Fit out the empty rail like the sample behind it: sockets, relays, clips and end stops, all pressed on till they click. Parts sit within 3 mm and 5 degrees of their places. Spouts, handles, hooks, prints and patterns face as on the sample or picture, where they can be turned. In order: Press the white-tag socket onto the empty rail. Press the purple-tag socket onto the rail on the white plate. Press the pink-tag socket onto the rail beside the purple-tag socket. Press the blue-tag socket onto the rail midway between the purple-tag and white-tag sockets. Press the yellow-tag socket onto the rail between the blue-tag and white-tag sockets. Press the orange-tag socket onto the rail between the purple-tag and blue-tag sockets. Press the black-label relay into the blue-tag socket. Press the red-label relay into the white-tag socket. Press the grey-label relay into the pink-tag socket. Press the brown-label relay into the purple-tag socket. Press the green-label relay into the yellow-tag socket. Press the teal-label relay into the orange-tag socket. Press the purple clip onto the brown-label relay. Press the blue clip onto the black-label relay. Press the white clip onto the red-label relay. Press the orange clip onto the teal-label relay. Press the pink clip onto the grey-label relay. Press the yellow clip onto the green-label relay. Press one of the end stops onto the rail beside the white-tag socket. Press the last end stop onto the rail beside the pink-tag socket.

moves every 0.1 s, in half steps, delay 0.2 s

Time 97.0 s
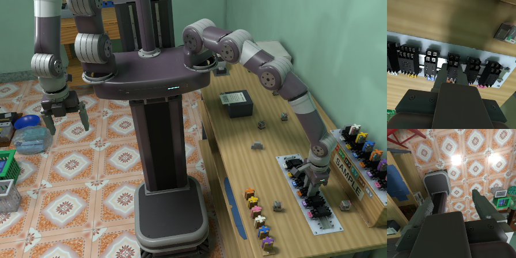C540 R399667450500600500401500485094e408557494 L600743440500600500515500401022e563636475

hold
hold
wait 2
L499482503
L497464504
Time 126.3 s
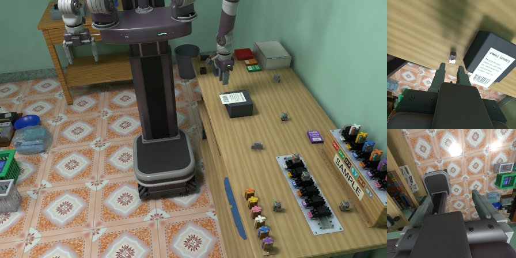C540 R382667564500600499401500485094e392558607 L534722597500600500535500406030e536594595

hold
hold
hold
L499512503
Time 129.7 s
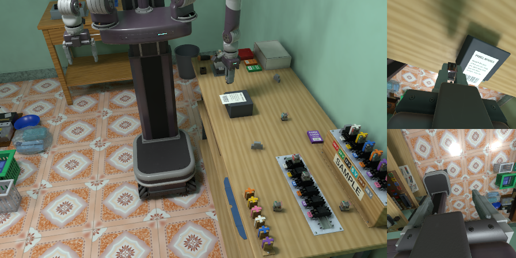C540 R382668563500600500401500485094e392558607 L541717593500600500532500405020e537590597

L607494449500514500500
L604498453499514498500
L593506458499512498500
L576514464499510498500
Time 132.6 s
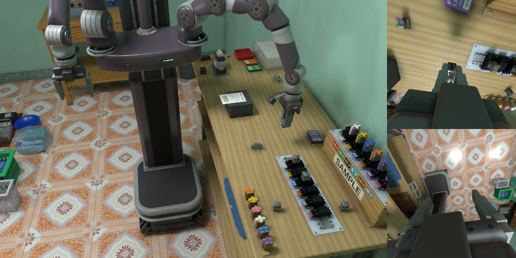C540 R393667494500600500401500485094e402558538 L591719505500600500514500401020e560603529

B568500501
B566499501
B564499500
B562500500
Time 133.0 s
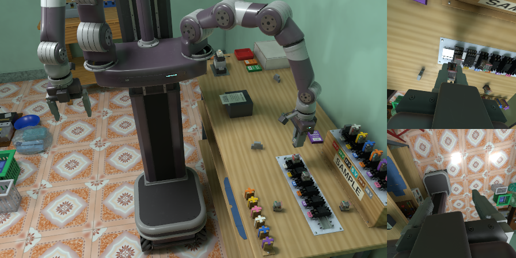C540 R398668464500600500401500484094e406558509 L596719476500600500515500401020e564603499

B559500500
B555500500
B550500500
B545500500
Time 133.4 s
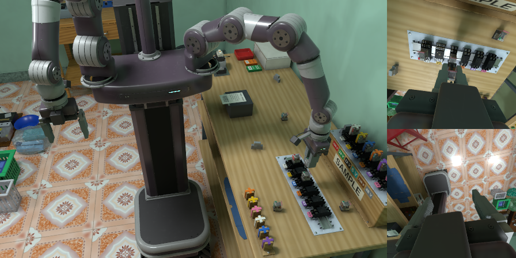C540 R401668441500600500401500484094e410558483 L599719452500600500515500401020e568603473

B540500501
B535500501
B529500500
B523500500
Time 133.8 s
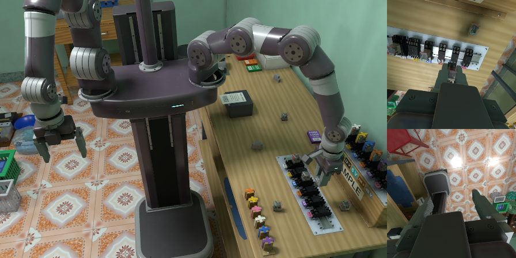C540 R405668418500600500401500484094e413557463 L603719430500600500515500401020e571603453

B516500500
B510500500
hold
hold
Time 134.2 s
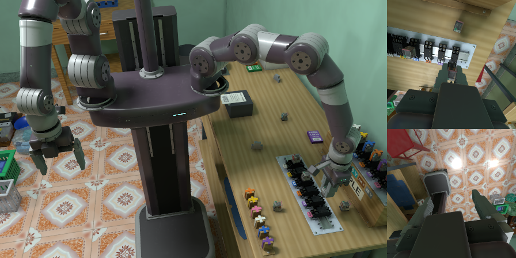C540 R406668407500600500401500484094e415557453 L604719419500600500515500401020e573603443

L496500502
L496522497
L495544494
L495550494
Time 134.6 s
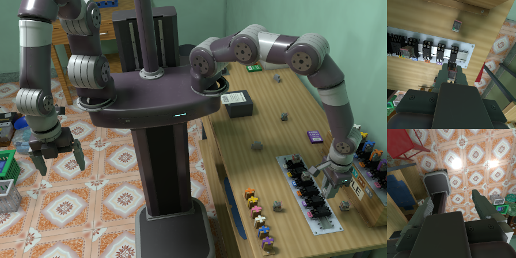C540 R406667407500600500401500484094e415558452 L604719419500600500515500401020e573603442

L495544498
L496524502
L498506501
hold
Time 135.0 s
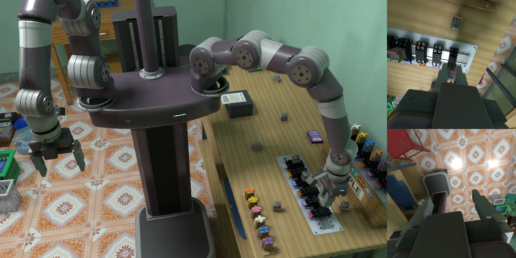C540 R406668407500600500401500484094e415558451 L603729418499600500515500401020e574612440

hold
hold
hold
hold
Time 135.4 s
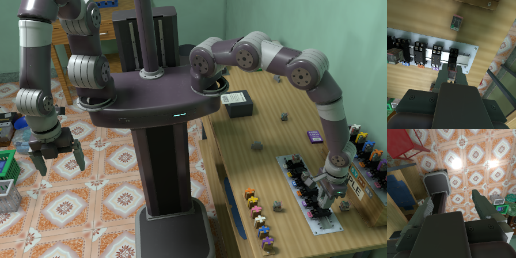C540 R406668407500600500401500484094e415558451 L603730417500600500515500401020e574613440

L498496501
hold
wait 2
L499510503
L499522503
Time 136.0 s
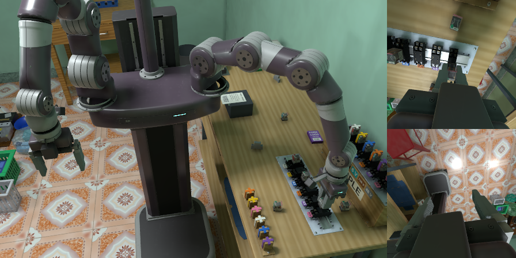C540 R406668407500600500401500484094e415558451 L603730417500600500515500401020e574613440

L498520501
L498510501
L498504501
L499500503
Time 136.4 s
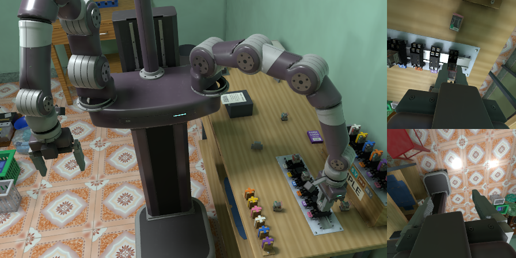C540 R406668407500600500401500484094e415558451 L604734417500600500515500401020e575616439

L501498502
L503498501
hold
L501500502
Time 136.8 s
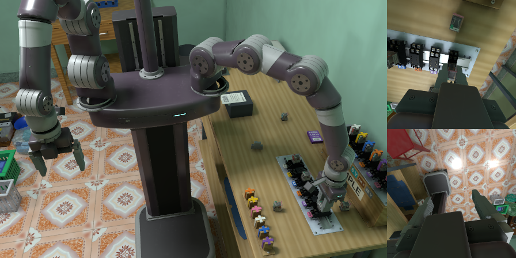C540 R406668407500600500401500484094e415558451 L604735417500600500515500401020e575617439

L499500503
L496500502
L496500502
hold
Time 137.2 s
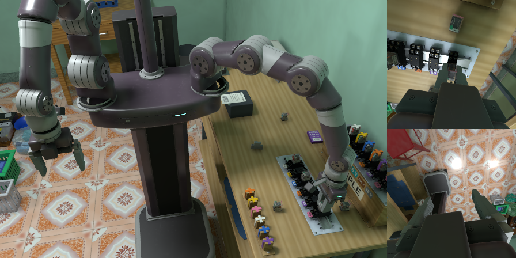C540 R406668407500600500401500484094e415558451 L604735417500600500515500401020e575618440

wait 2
L498502501
L499508503
L499514503
L499520503
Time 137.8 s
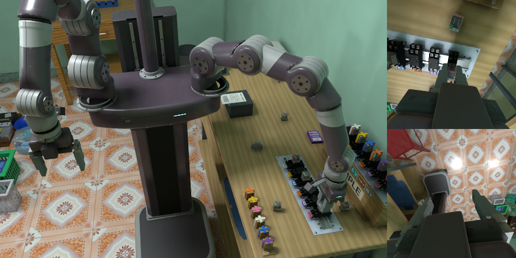C540 R406668407500600500401500484094e415558451 L604736417500600500515500401020e575618439

L499524503
L498528501
hold
L499526503
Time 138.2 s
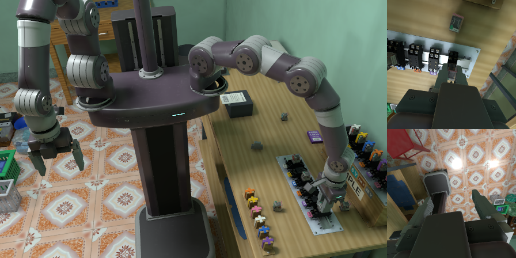C540 R406668407500600500401500484094e415558451 L604736417500600500515500401020e575619439

L499518503
L499508503
L498502501
L498496501
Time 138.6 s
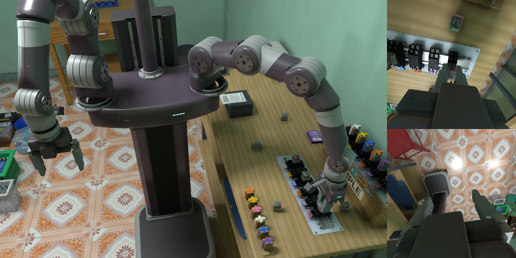C540 R406668407500600500401500484094e415558451 L604736417500600500515500401020e575619439

L498494501
hold
hold
L499496503500500500510
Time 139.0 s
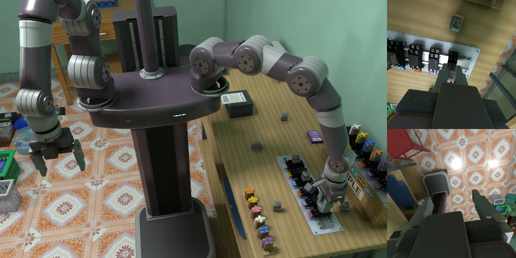C540 R406667407500600500401500484094e415558451 L604736417500600500515500401020e575618439

L499498503
hold
hold
hold
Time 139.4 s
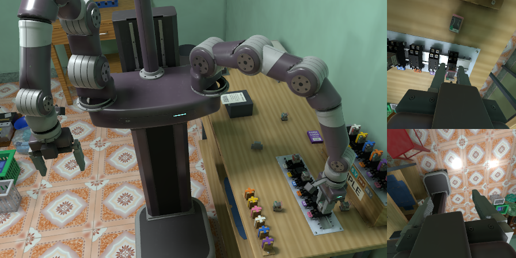C540 R406667407500600500401500484094e415558451 L604736417500600500515500401030e575618440

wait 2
L496482502
L498462501
L504448503500502500500
L512448506
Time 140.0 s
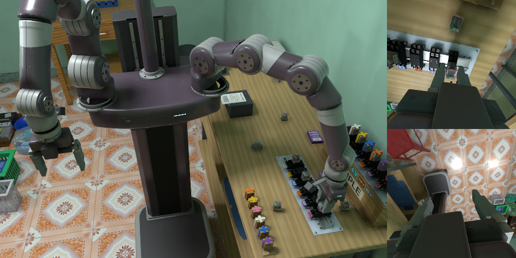C540 R406667407500600500401500484094e415558451 L604734417500600500515500401030e575617440

L540468514500504500500
L570492522500508500509
L586510528500510500500
L585518526499510498500
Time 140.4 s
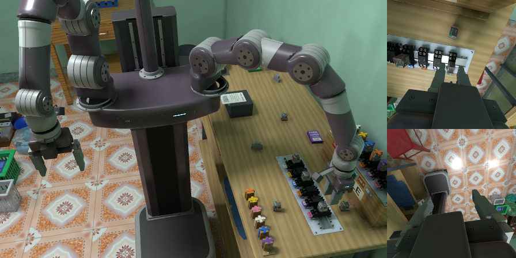C540 R406668407500600500401500484094e415558451 L608725418500600500513500401030e576610442

L558526519499508498500
L529526510
L509516505
hold
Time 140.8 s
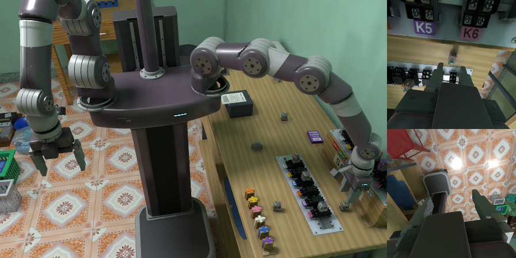C540 R407667407500600500401500484094e415558451 L625730423499600500506500400039e582622448

hold
hold
L497506499500502500500
L499512498500504500500
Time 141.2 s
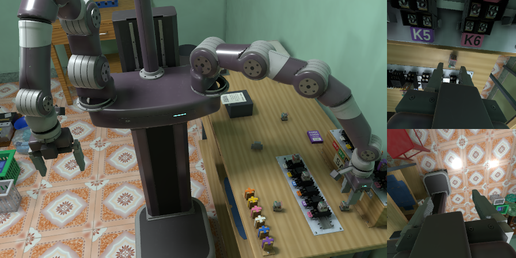C540 R406668407500600500401500484094e415558451 L626732423500600500505500400039e582625448

L499518498500506500500
L499522498
L499528498
L498532501
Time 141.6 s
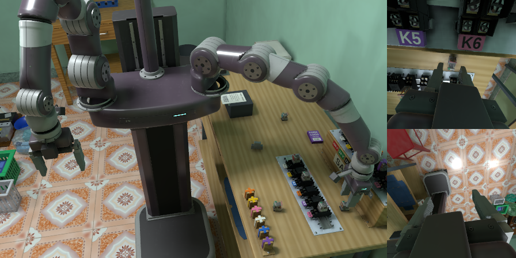C540 R406667407500600500401500484094e415558451 L626735423500600500502500400039e582629448

L496528502
L498520501
L498510501
L499504503
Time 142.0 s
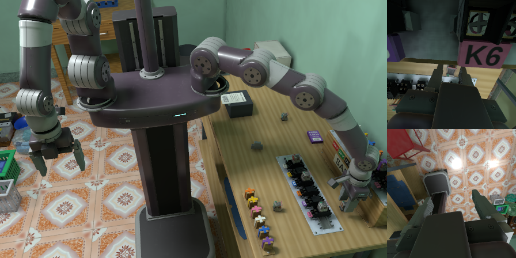C540 R406667407500600500401500484094e415558451 L626742423500600500502500400039e582636448

hold
L498498501
L498496501502502499461
hold
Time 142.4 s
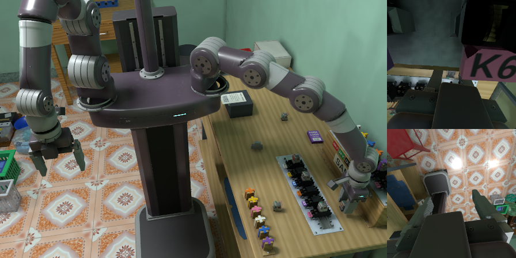C540 R406668407500600500401500484094e415558451 L626743423500600500502500400039e582639448

L498496501500500500500
hold
hold
hold
L496484502
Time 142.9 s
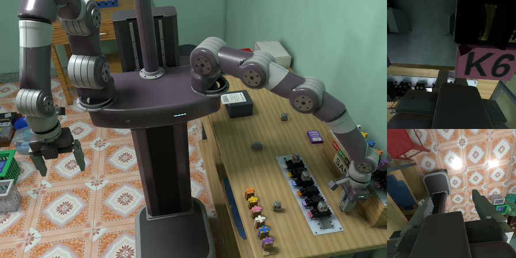C540 R406668407500600500401500484094e415558451 L626743423500600500502500400020e581639448

L496466502
L495444503
L486430504500498500500
L470430507500496500500
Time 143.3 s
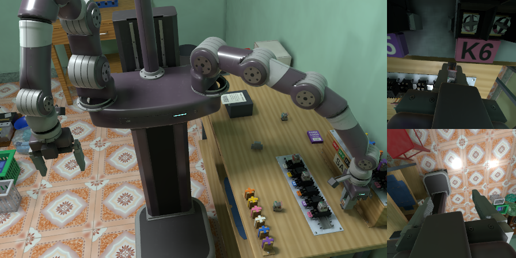C540 R406668407500600500401500484094e415558451 L626739423500600500502500400020e582635448

L449440513501494502500
L424462518501490502500
L409486523501486502500
L415504521501488502500
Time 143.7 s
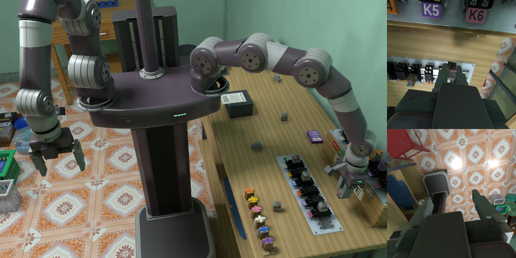C540 R406668407500600500401500484094e415558451 L619726424501600500505500400020e580616447

L431514517501490502500
L459522511
L482526504
L495518503
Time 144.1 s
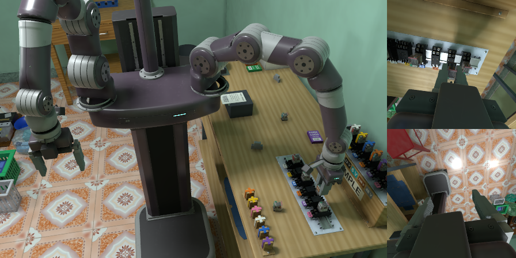C540 R406668407500600500401500484094e415558451 L603727428500600501514501401020e576607446

hold
hold
hold
hold
L496508502499498498500
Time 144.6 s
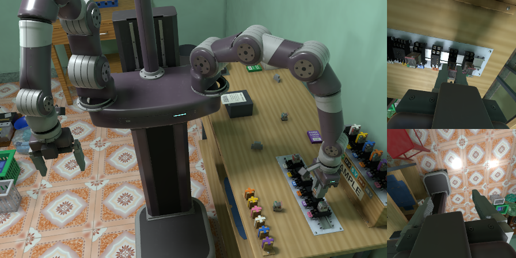C540 R406668407500600500401500484094e415558451 L602731429500600501514501401020e576610445

L496516502
L498516501
L500510500
L500504500
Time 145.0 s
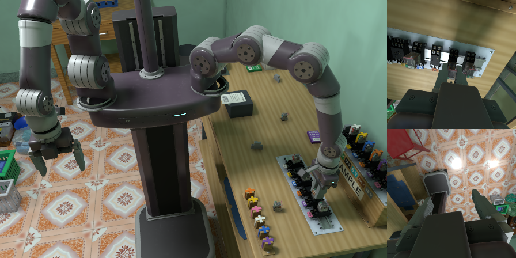C540 R406668407500600500401500484094e415558451 L601732429500600500515500401020e576611445

L499500503
L501500502
L501500502
L503500501500500500500
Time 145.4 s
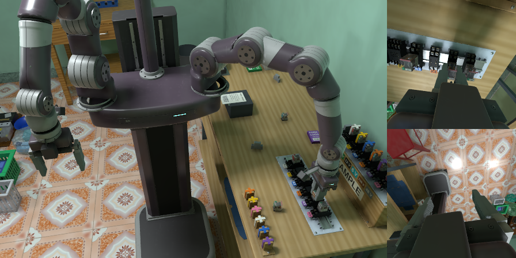C540 R406668407500600500401500484094e415558451 L602734428500600500515500401020e577613445

L503500501
L501502502
L498502501
L496500502
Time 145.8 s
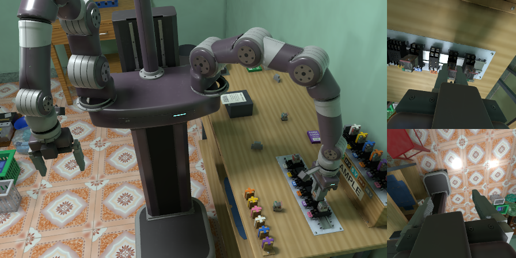C540 R406668407500600500401500484094e415558451 L602735429500600500515500401020e577614445

hold
hold
hold
L498504501
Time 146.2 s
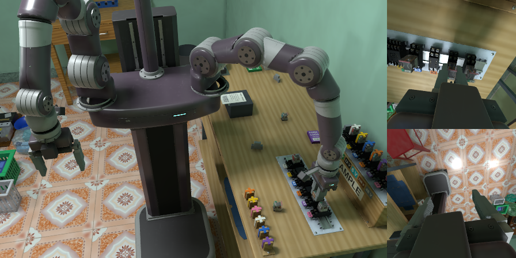C540 R406668407500600500401500484094e415558451 L602735429500600500515500401020e577614445

L498508501499498498500
L498514501
L498520501
L498524501
L498528501
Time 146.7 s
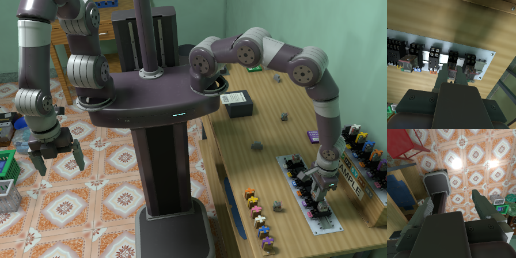C540 R406668407500600500401500484094e415558451 L602735429501600500516500401020e577614445

hold
hold
L498516501
L498508501
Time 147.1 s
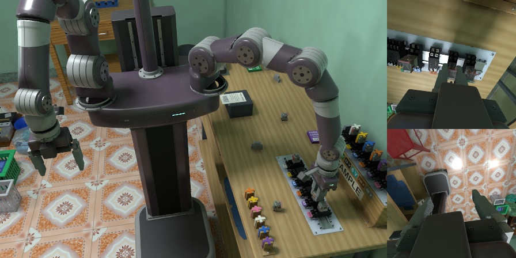C540 R405668407500600499401500484094e415558451 L602735429501600500516500401020e577615445

L498500501
L498496501
L498494501
hold
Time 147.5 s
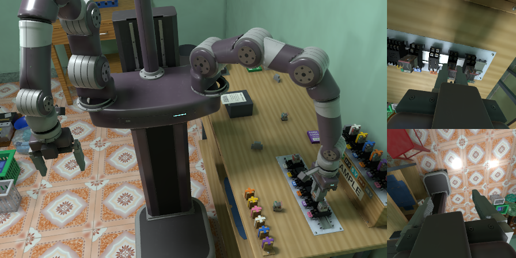C540 R406668407500600500401500484094e415558451 L602735429500600500516500401020e577614445

hold
L498496501499500498510
hold
L498498501
L496500502500498500500
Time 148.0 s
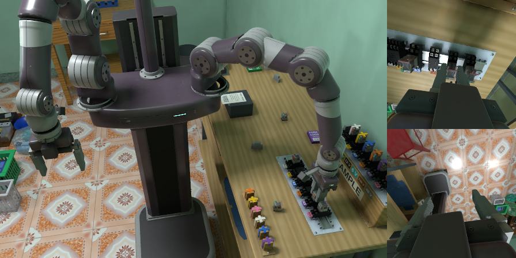C540 R406667407500600500401500484094e415558451 L602735428501600500516499401030e577614445

hold
hold
hold
hold
L499480503
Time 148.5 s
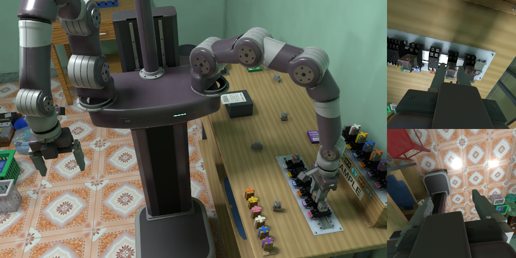C540 R406667407500600500401500484094e415558451 L602735428501600500517499401030e577614445

L499462503
L495450503500502500500
L485446501
L459460497500508500500
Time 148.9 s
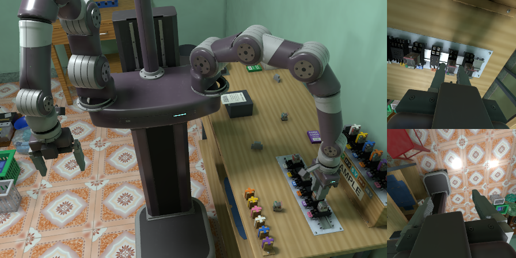C540 R406667407500600500401500484094e415558451 L602730429501600500516499401030e576610445

L429480494500514500509
L400500490501518502500
L386512488501520502500
L389520491501520502500
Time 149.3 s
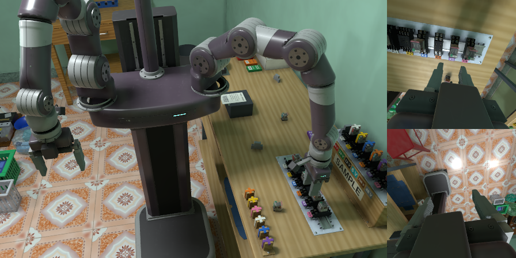C540 R406667407500600500401500484094e415558451 L591724428501600499509499400039e571601444

L408522493499518503500
L438528496499512503500
L471530498
L489518501
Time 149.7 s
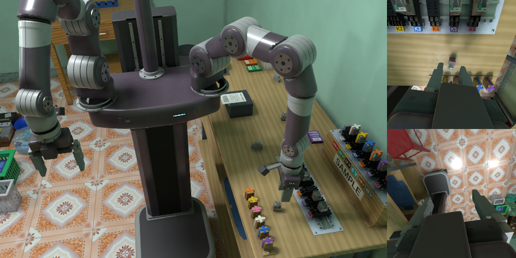C540 R406668407500600500401500484094e415558451 L570728426500600500495500400039e562601436

L497504499
hold
hold
L501516502
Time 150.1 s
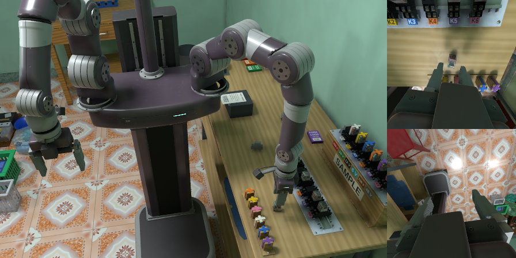C540 R406668407500600500401500484094e415558451 L568732425500600500494500400039e561604433

L504534503
L503542501
L503538501
L501528502
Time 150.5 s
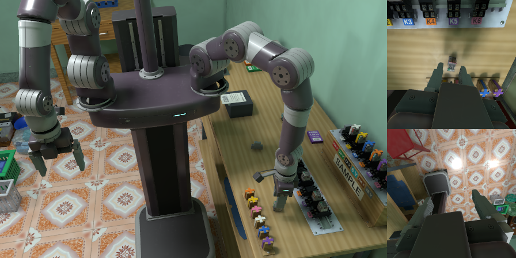C540 R406668407500600500401500484094e415558451 L568735425500600500494500400039e562608433

L498518501
L496510502
L498504501
L501502502
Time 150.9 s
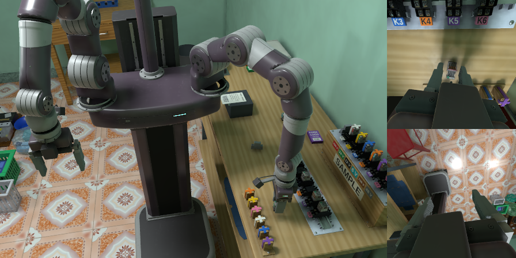C540 R406668407500600500401500484094e415558451 L568742425500600500494500400039e562615433

hold
hold
L498496501500500500461
hold
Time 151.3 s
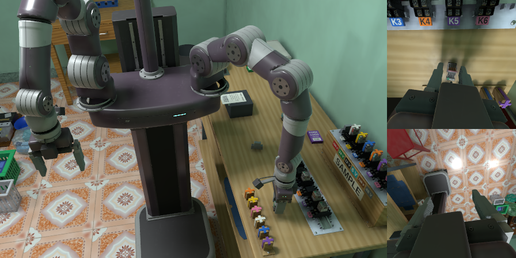C540 R406668407500600500401500484094e415558451 L569743425500600500494500400039e562616433

hold
hold
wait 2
L499482503
L499462503
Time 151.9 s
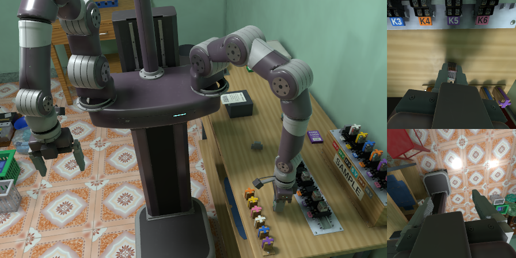C540 R406668407500600500401500484094e415558451 L568743425500600500494500400020e562616433

L502434508
L509414518500498500500
L526414541502494499500
L545428567502490499500
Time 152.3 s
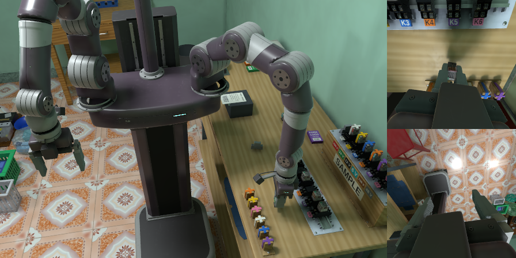C540 R406668407500600500401500484094e415558451 L569735426500600500494500400020e562608434

L563454587500486500500
L573476598501484502500
L578494605503484501500
L576506604502486499500
